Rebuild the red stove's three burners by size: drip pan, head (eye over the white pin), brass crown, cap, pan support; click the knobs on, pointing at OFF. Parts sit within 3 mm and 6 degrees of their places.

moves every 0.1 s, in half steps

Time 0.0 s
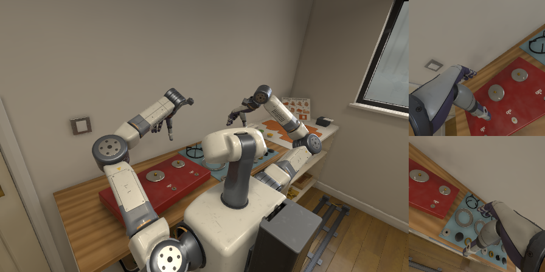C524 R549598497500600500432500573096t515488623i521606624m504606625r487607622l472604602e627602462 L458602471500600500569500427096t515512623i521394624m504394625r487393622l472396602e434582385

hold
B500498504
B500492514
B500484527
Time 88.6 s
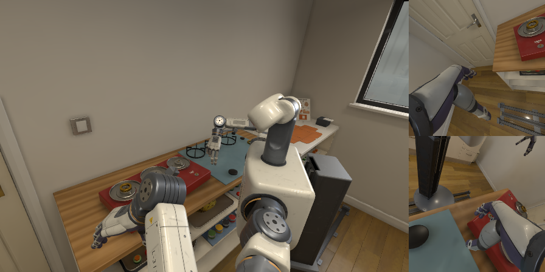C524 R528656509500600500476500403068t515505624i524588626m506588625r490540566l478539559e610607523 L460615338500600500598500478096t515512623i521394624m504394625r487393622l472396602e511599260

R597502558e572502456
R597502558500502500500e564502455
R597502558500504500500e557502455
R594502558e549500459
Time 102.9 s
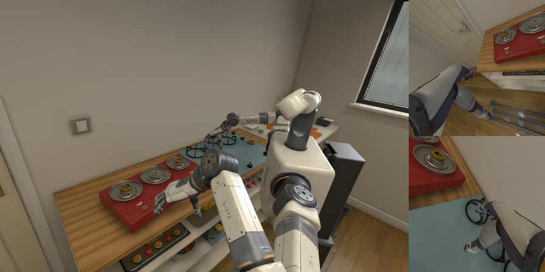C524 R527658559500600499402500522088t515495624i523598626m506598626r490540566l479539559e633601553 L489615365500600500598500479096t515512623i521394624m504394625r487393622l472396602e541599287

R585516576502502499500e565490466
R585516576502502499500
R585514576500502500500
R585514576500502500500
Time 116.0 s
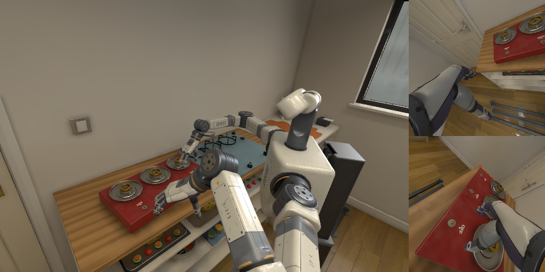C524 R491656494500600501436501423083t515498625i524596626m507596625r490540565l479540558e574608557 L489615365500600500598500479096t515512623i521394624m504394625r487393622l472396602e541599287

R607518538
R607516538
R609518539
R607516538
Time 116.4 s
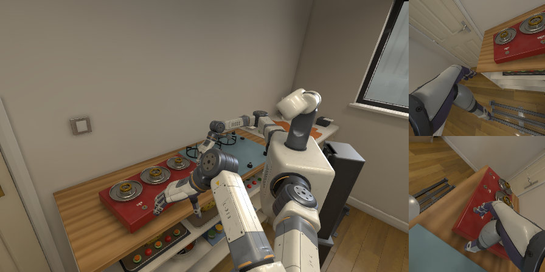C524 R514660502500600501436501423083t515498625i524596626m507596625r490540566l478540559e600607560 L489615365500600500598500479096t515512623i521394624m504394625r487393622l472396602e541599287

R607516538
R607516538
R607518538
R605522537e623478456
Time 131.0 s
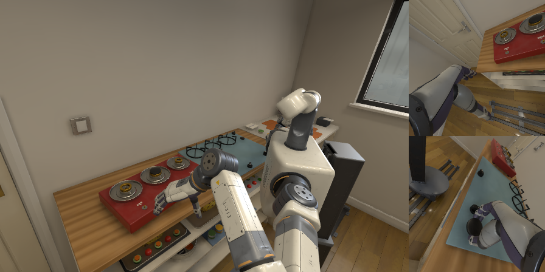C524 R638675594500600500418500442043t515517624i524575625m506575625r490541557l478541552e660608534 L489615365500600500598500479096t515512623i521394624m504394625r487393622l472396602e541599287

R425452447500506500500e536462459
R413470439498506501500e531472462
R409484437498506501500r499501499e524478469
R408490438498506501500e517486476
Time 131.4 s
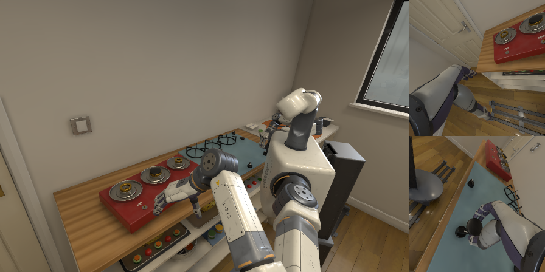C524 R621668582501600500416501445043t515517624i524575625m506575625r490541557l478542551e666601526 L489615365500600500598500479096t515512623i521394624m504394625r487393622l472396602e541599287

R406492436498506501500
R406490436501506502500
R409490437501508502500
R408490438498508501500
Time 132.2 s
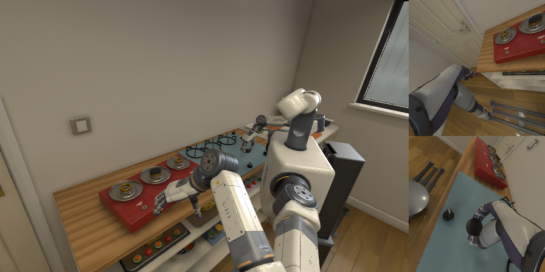C524 R581664555500600500411500454043t515517624i524575625m506575625r490542556l478542551e666596526 L489615365500600500598500479096t515512623i521394624m504394625r487393622l472396602e540599287

R406490436500506500500
R406490436498506501500
R406490436500506503500
R408490435501506502500
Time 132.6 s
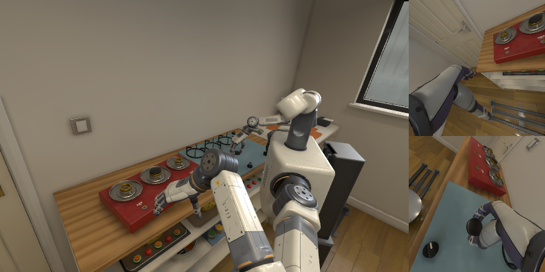C524 R561662542501600500410500457043t515517624i524575625m506575625r490542556l478542551e657592535 L489615365500600500598500479096t515512623i521394624m504394625r487393622l472396602e541599287

R408490435500508500500
R409490437498508501500
R406490436498506501500
R408490438500506500500
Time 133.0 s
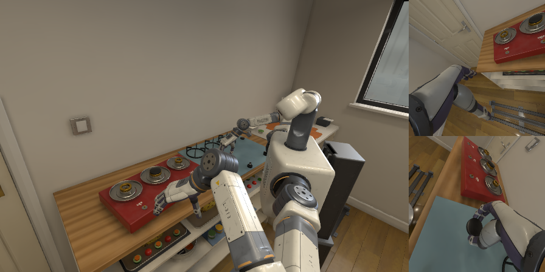C524 R542660529501600500408501461043t515517624i524575625m506575625r490542556l478542551e642592547 L489615365500600500598500479096t515512623i521394624m504394625r487393622l472396602e540599287

R406490436500508500500
R408490435498508501500
R406490436500506503500
R408492438501506502500
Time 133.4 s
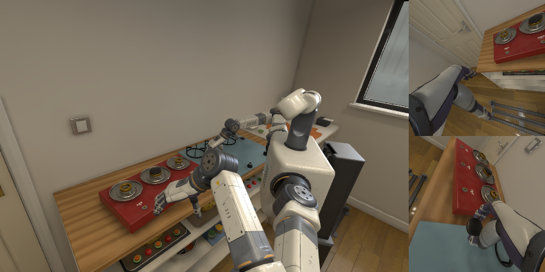C524 R522658515500600500406500466043t515517624i524575625m506575625r490542556l478542551e619601558 L489615365500600500598500479096t515512623i521394624m504394625r487393622l472396602e540599287

R406490436500508500500
R406490436500508500500e364550505
R408490435500506500500t500520496m501490497r500501499
R408490435501506502500
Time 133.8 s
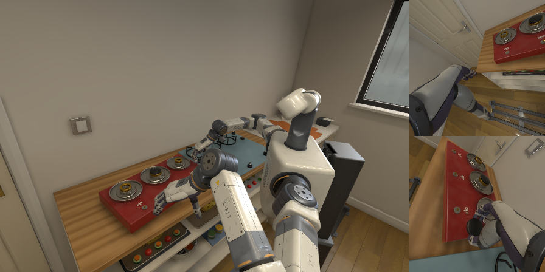C524 R502656502501600500405501470043t514517624i524575625m506575625r490542556l478542551e591613560 L489615365500600500598500479096t515512623i521394624m504394625r487393622l472396602e541599287

R408490435498506501500
R409490437500506500500
R409490437501506502500t502519497i498491499
R409490437501506502500e391506449
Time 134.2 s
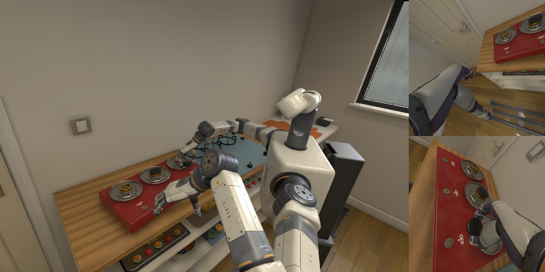C524 R482654489501600500403501475043t513517624i524574625m507576625r490543556l478542551e564619552 L489615365500600500598500479096t515512623i521394624m504394625r487393622l472396602e541599287

R408490435498506501500
R408490435500506500500t502518497m499491498
R409490437501506502500t502516497i499492498
R408490438501506502500t502515497m500492498
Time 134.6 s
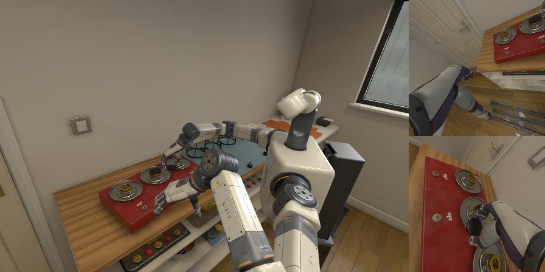C524 R462652475501600500402501479043t514517624i524574626m506575625r490543556l478542551e543619539 L489615365500600500598500479096t515512623i521394624m504394625r487393622l472396602e540599287

R408490438500506503500t501514498i499493499m500493498
R409490437500506503500t501516498m500492498
R409490437498506501500t502520496i499491498m500490497
R406490436500506500500t502521496i499490498e436476403
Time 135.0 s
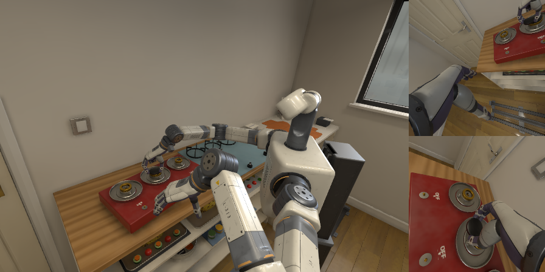C524 R443650462501600499401501483043t514517624i524575625m506575625r490543556l478542551e527617521 L489615365500600500598500479096t515512623i521394624m504394625r487393622l472396602e540599287

R408492438501506502500t502519496i499491498
R409490439500506503500t501518497m500491498
R417494443500506503500
R429502452500506503500t501517497i499492499
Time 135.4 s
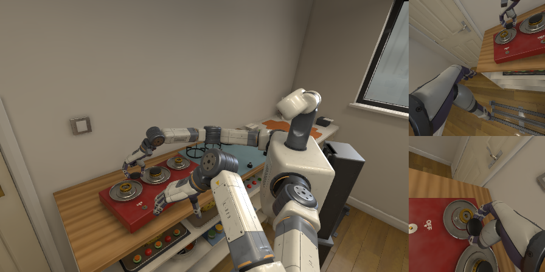C524 R424649449501600500401501488043t514517624i524574625m507575625r490543556l478542551e516612497 L489615365500600500598500479096t515512623i521394624m504394625r487393622l472396602e540599287

R446514464e480480414
R463524479500502503500m500492498e489482440
R481524492
R493522501t501515498i499492499
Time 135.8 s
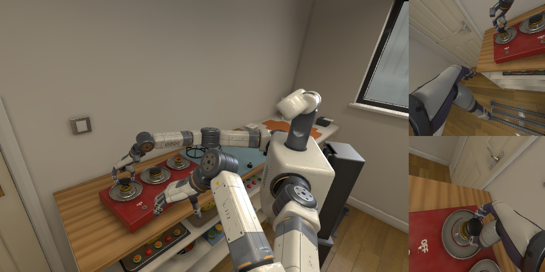C524 R415653443500600500401500490043t514517624i524575625m507575625r490543556l478542551e513609483 L489615365500600500598500479096t515512623i521394624m504394625r487393622l472396602e540599287

R500520503i499493499e501504504
R501516502t502514498m500493498e498498504
R500508500t502513498
Ri499494499
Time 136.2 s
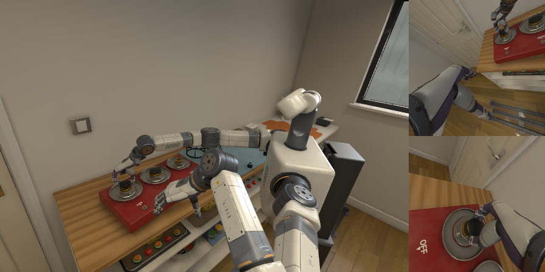C524 R415656443500600500401500490043t515516624i524574626m507575625r490543556l478542551e513610484 L489615365500600500598500479096t515512623i521394624m504394625r487393622l472396602e541599287

Rt501513498
Rt501514498
hold
R500502500
R500504500
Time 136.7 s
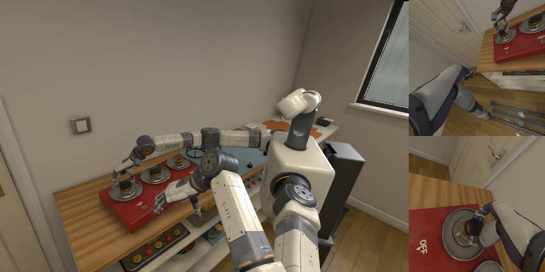C524 R415657443500600499401500490044t515516624i524575626m507575625r490543556l478542551e513610484 L489615365500600500598500479096t515512623i521394624m504394625r487393622l472396602e541599287

R500508500
R500508500
R500510500
R500510500
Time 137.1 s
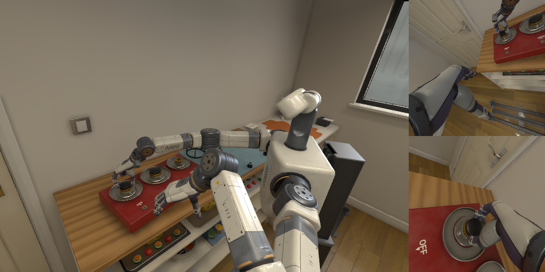C524 R415659443500600499401500490044t515516624i524575626m507575625r490543556l478542551e514611484 L489615365500600500598500479096t515512623i521394624m504394625r487393622l472396602e541599287

R500510500
R500506500
hold
Rt500516497i499493498
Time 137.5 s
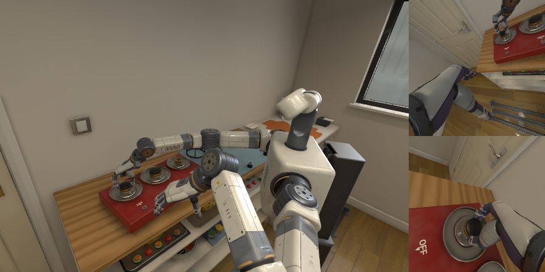C524 R415659443500600500401500490044t515516624i524575626m507575625r490543556l478542551e514612484 L489615365500600500598500479096t515512623i521394624m504394625r487393622l472396602e541599287

hold
Rt500517497i499492499m500492499
R500504500t501514498i499494499m500494499
Rt500505500i500498500m500498500
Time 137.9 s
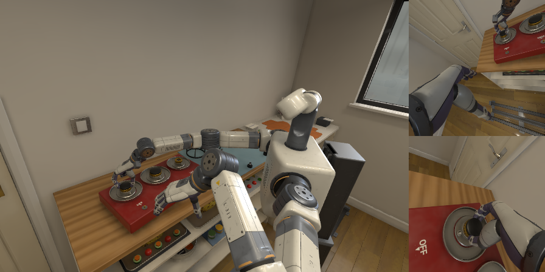C524 R415659443500600500401500490044t514517624i524575625m507575625r490543556l478542551e514612484 L489615365500600500598500479096t515512623i521394624m504394625r487393622l472396602e541599287

R500502500t500499500i500501500m500501500
Rt500497500i500503500m500503500
R501498502t500495500i500505500m500505500
R505482506502502499500t501491500i500511500m500510500r500499504l500499504
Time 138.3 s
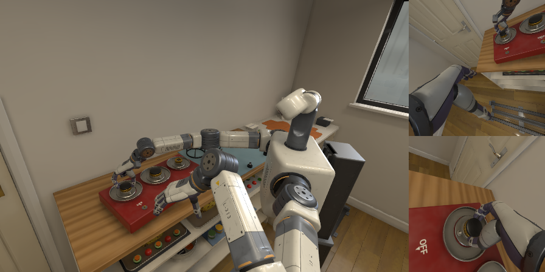C524 R416659443500600500401500490052t514513624i524579625m507579625r490543556l478542551e514612484 L489615365500600500598500479096t515512623i521394624m504394625r487393622l472396602e541599287

R512464516500504500500t501493500i500508500r500499503l500499503
R531460539500508500500t501496500m500505500r500498507l501498506
R554468565500512500500r500499504l501499503
R569482581500514500500t500501500l500500503e533488622
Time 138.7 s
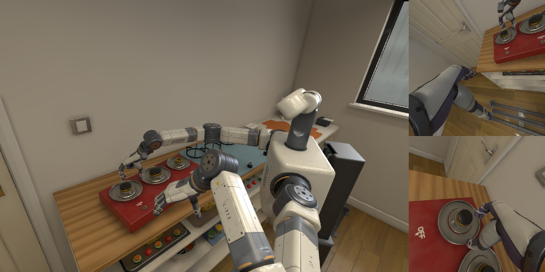C524 R424652453500600500400500497064t515507624i524585625m507586625r490541562l478540556e516609498 L489615365500600500598500479096t515512623i521394624m504394625r487393622l472396602e541599287

R573494585499514498500r500500502l500500502
R574500587499516498500m499500500r500500502
R574502584499516498500r500500502
R574504584500516497500r500500502l501500501
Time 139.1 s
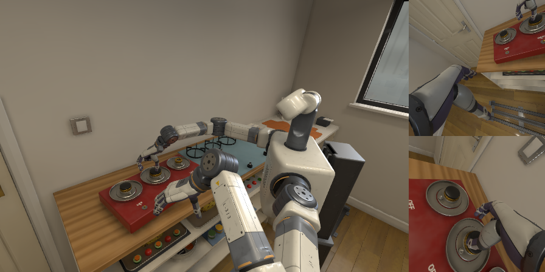C524 R439651471499600500400499508063t515508624i524585625m506586625r490541564l478540558e526609521 L489615365500600500598500479096t515512623i521394624m504394625r487393622l472396602e541599287

R573504585500516497500l501500501
R575504589500516497500e569498581
R577504587500516500500e574496577
R575502586500516500500e576496570
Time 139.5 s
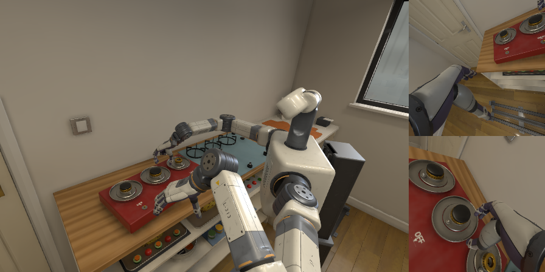C524 R455652489499600500402499520063t515508624i524585625m506586625r490541565l479540559e540609538 L489615365500600500598500479096t515512623i521394624m504394625r487393622l472396602e541599287

R575504586500516497500e578500563
R571500584500514497500e580498556
R573504585500514500500e584496551
R573504585500516500500
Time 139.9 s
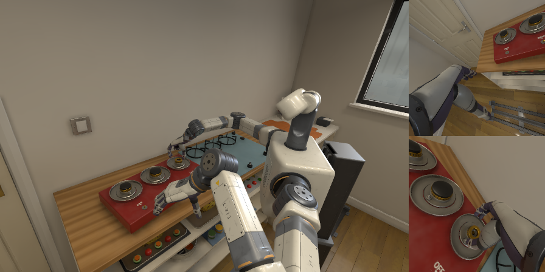C524 R471653507499600500405499531063t515508624i524585625m506586625r490541565l479540559e558609550 L489615365500600500598500479096t515512623i521394624m504394625r487393622l472396602e541599287

R575504586499516498500
R573500585500516497500
R571502584502516499500
R574504584502516499500
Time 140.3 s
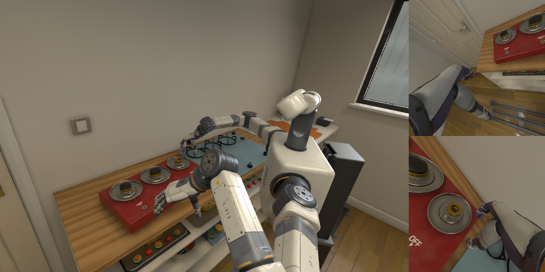C524 R487653525500600500409500542063t515508624i524585625m506586625r490541565l479540559e578608558 L489615365500600500598500479096t515512623i521394624m504394625r487393622l472396602e540599287

R574504584500514500500
R574502587500516500500
R573502585500516500500
R571502584500516500500
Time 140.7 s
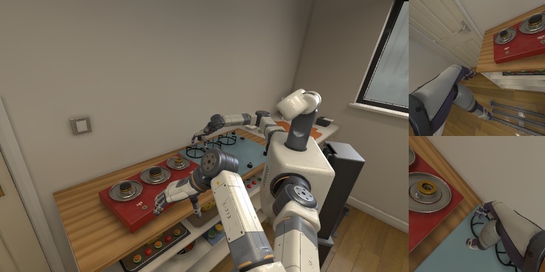C524 R502654543499600500414500552063t515508624i524585625m506586625r490541565l479540559e600607560 L489615365500600500598500479096t515512623i521394624m504394625r487393622l472396602e540599287

R574504584499516498500
R575504586499516498500
R573502585500516500500
R573502585502516499500
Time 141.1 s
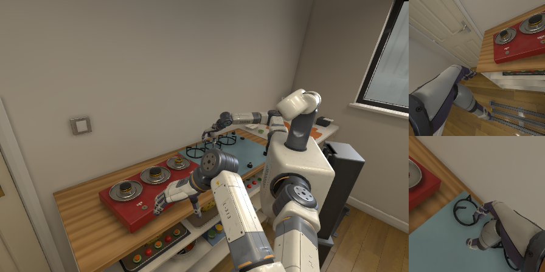C524 R518655561500600499421500562063t515508624i524585625m506586625r490541565l479540559e619604558 L489615365500600500598500479096t515512623i521394624m504394625r487393622l472396602e540599287

R573504585502516499500
R573502585500516500500e567494478
R575502586500516500500
R573502583500514500500
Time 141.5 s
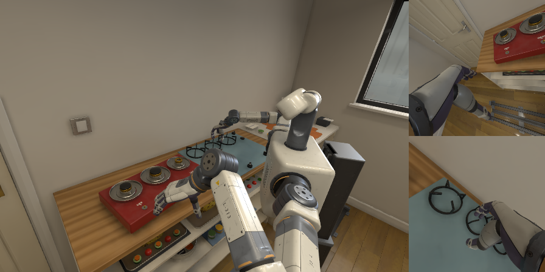C524 R534655579500600499429500570063t515508624i524585625m506586625r490541565l479540559e633602553 L489615365500600500598500479096t515512623i521394624m504394625r487393622l472396602e541599287

R574506584502516499500
R573504585500516500500
R573502585500516500500
R574502587500516500500e528498483
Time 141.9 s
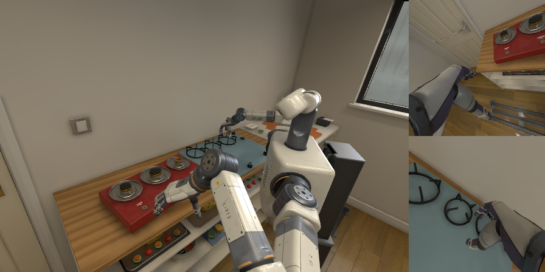C524 R550656597500600499437501578063t515508624i524585625m506586625r490541565l479540559e642600548 L489615365500600500598500479096t515512623i521394624m504394625r487393622l472396602e541599287

R574502584502516499500e524506486
R574502584502516499500
R573504585500516500500
R571504584500516500500
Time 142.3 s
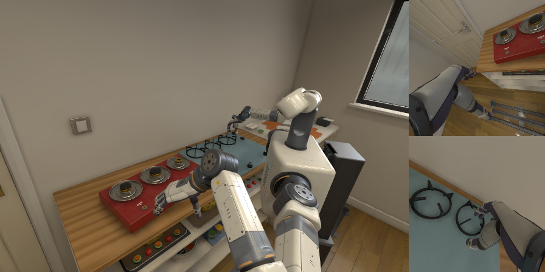C524 R566656615500600499447501585063t515508624i524585625m506586625r490541565l479540559e645600546 L489615365500600500598500479096t515512623i521394624m504394625r487393622l472396602e541599287

R573502585503516500500
R574504584503516500500
R574506584500516500500e487514510
R570514582500516500500
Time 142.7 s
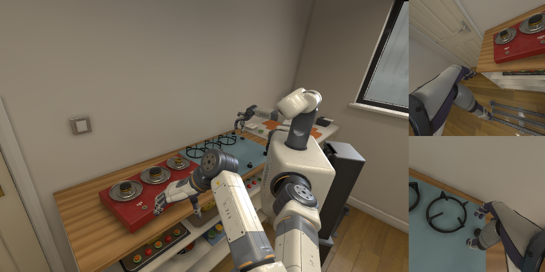C524 R581657633499600499457500590063t515508624i524585625m506586625r490541565l479540559e644601547 L489615365500600500598500479096t515512623i521394624m504394625r487393622l472396602e541599287

R568530579502514499500
R555554566502512499500
R540572547500510500500
R523570525
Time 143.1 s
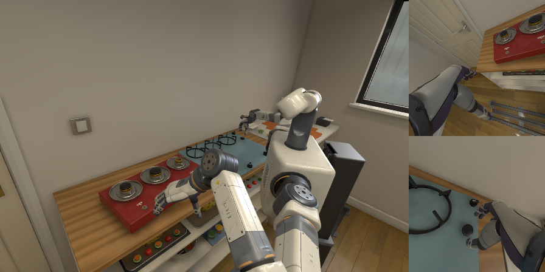C524 R592669645500600499464501593063t515508624i524586625m506586625r490541565l479540559e638604550 L489615365500600500598500479096t515512623i521394624m504394625r487393622l472396602e541599287

R509554511
R502530503
R500510500502500499500
hold
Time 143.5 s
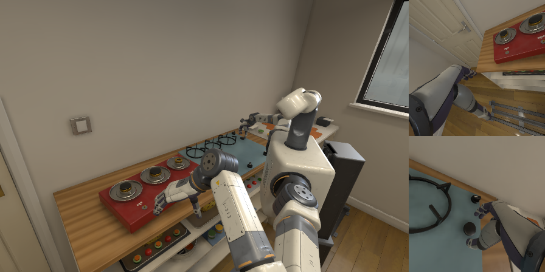C524 R593675646500600500465500594063t515508624i524586625m506586625r490541565l479540559e636605552 L489615365500600500598500479096t515512623i521394624m504394625r487393622l472396602e541599287

hold
R502518499t500506500i500494500m500494500
R502534499t500512500i500488500m500488500
R500536500i500488500m500488500
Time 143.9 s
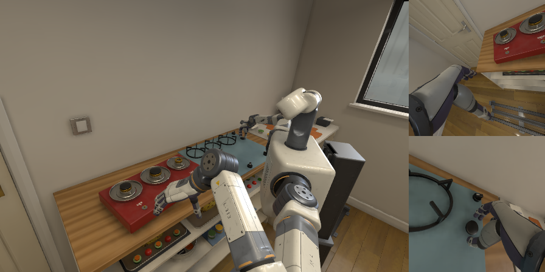C524 R593679646500600500465500594048t515515625i524578625m506578625r490541565l479540559e635606552 L489615365500600500598500479096t515512623i521394624m504394625r487393622l472396602e541599287

R500526500t500511500i500489500m500488500
R500514500t500503500i500495500m500495500
Rt500502500i500496500m500496500
Rt500503499
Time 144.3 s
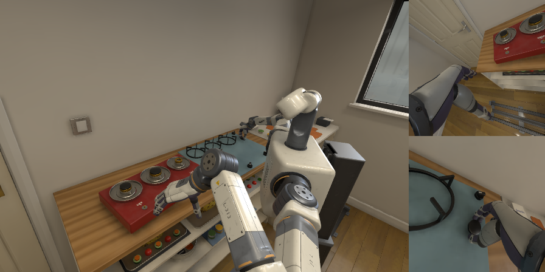C524 R593682646500600500465500594036t515520625i524571626m506571626r490541565l479540559e634606553 L489615365500600500598500479096t515512623i521394624m504394625r487393622l472396602e541599287

Rt501512498i499495499m500495498r500500498l500500499
Rt501520495i499491498m500492497r500500497l500500497
Rt502521495i498490498m500491497
Rt502522494i498488497m500489496r500500497
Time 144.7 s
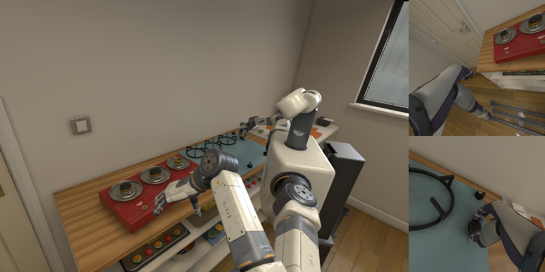C524 R593682646500600500465500594033t515522624i524570626m506570625r490541563l478540556e634606553 L489615365500600500598500479096t515512623i521394624m504394625r487393622l472396602e541599287

Rr500500497l501501498
Rm500489497l501501498
Ri499488497r500500497l501501498
Rl500500498
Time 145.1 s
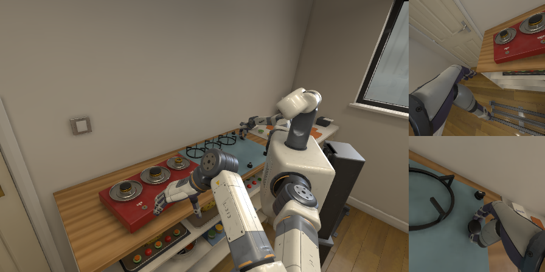C524 R593682646500600500465500594033t515522624i524570625m506570625r490541560l479541554e634606553 L489615365500600500598500479096t515512623i521394624m504394625r487393622l472396602e541599287

hold
R500496500t501519495i498489497r500501498l500500498
R499478498t501518496m500490497r500501498l500501498
R495458494i498490498
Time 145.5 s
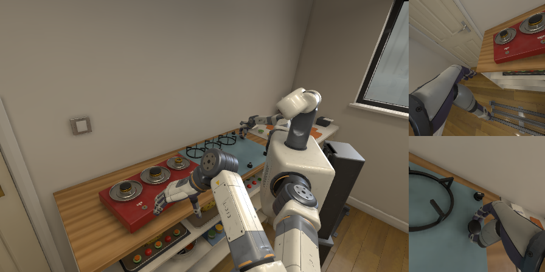C524 R593679645500600500465500594033t515522624i524569625m506570625r490541557l478541552e634606552 L489615365500600500598500479096t515512623i521394624m504394625r487393622l472396602e541599287

R482436481t501518496m500491497r500501499
R470424465t501517496i499491498
R452430446t501516496m500492497r500501499e535482480
R438450431t501515497i499492498r499501499e529486482
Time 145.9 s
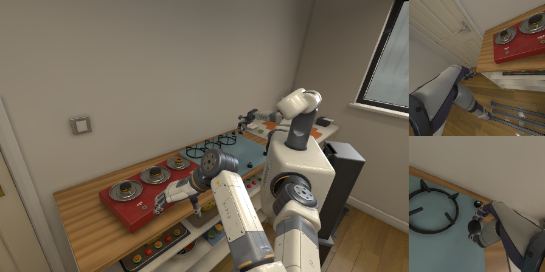C524 R585665637500600500465500594033t515522624i524569625m506570625r490542556l478541551e641602549 L489615365500600500598500479096t515512623i521394624m504394625r487393622l472396602e541599287

R428472422t501514497m500493498e522486485
R428486419t501515497e511492494
R427492417t501517496
R426492419
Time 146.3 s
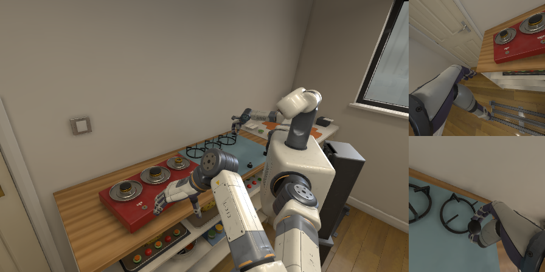C524 R570662620500600500465500594033t515522624i524569625m506570625r489543556l478541551e644600547 L489615365500600500598500479096t515512623i521394624m504394625r487393622l472396602e541598287

R426492419
R424492417
R426492416
R427492417e474512515
